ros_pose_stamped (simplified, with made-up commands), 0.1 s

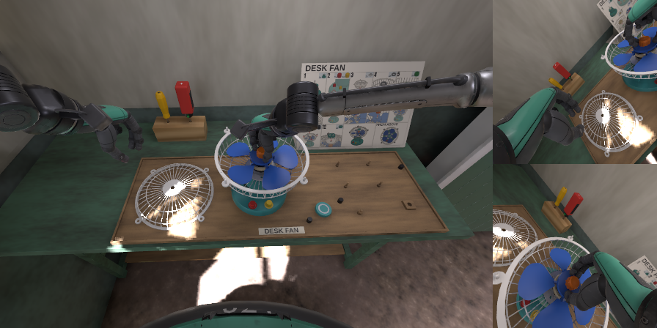R 467 -40 1027, 0 -2 -100, 93 37 -1, 32, tips 16 23 124, 24 69 125, 7 70 126, -9 41 59, -22 40 53. L 410 254 1090, 0 0 -100, -98 22 0, 23, tips 15 -28 124, 24 -66 125, 7 -65 126, -10 -40 66, -21 -39 60. Base. Head 0 49. Camera 88 0 1428, 64 0 -77, 0 -100 0
right_pose: {position: {x: 0.4669, y: -0.0396, z: 1.0271}, orientation: {x: 0.559, y: 0.829, z: -0.010, w: 0.004}}
right_gripper: {position: 0.0316}
right_thumb: {thumb_x: 0.0155, thumb_y: 0.0233, thumb_z: 0.1244}
right_index: {index_x: 0.0239, index_y: 0.0695, index_z: 0.1250}
right_middle: {middle_x: 0.0065, middle_y: 0.0703, middle_z: 0.1255}
right_ring: {ring_x: -0.0093, ring_y: 0.0409, ring_z: 0.0585}
right_little: {little_x: -0.0217, little_y: 0.0399, little_z: 0.0527}
left_pose: {position: {x: 0.4101, y: 0.2538, z: 1.0898}, orientation: {x: -0.624, y: 0.781, z: 0.001, w: 0.001}}
left_gripper: {position: 0.0228}
left_thumb: {thumb_x: 0.0149, thumb_y: -0.0279, thumb_z: 0.1241}
left_index: {index_x: 0.0237, index_y: -0.0660, index_z: 0.1254}
left_middle: {middle_x: 0.0065, middle_y: -0.0654, middle_z: 0.1255}
left_ring: {ring_x: -0.0100, ring_y: -0.0403, ring_z: 0.0659}
left_little: {little_x: -0.0215, little_y: -0.0387, little_z: 0.0598}
base: {forward: 0.0000, left: 0.0000, turn_left: 0.000}
head: {pan: 0.000, tilt: 0.850}

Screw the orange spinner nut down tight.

right_pose: {position: {x: 0.4672, y: -0.0404, z: 1.0278}, orientation: {x: 0.387, y: 0.922, z: -0.005, w: 0.003}}
right_gripper: {position: 0.0321}
right_thumb: {thumb_x: 0.0150, thumb_y: 0.0234, thumb_z: 0.1241}
right_index: {index_x: 0.0239, index_y: 0.0709, index_z: 0.1248}
right_middle: {middle_x: 0.0065, middle_y: 0.0704, middle_z: 0.1253}
right_ring: {ring_x: -0.0104, ring_y: 0.0399, ring_z: 0.0632}
right_little: {little_x: -0.0213, little_y: 0.0399, little_z: 0.0557}
left_pose: {position: {x: 0.4100, y: 0.2538, z: 1.0900}, orientation: {x: -0.624, y: 0.781, z: 0.001, w: 0.001}}
left_gripper: {position: 0.0224}
left_thumb: {thumb_x: 0.0150, thumb_y: -0.0283, thumb_z: 0.1240}
left_middle: {middle_x: 0.0065, middle_y: -0.0650, middle_z: 0.1255}
left_ring: {ring_x: -0.0100, ring_y: -0.0409, ring_z: 0.0657}
left_little: {little_x: -0.0212, little_y: -0.0386, little_z: 0.0591}
base: {forward: -0.0001, left: -0.0001, turn_left: 0.000}
head: {pan: 0.001, tilt: 0.849}
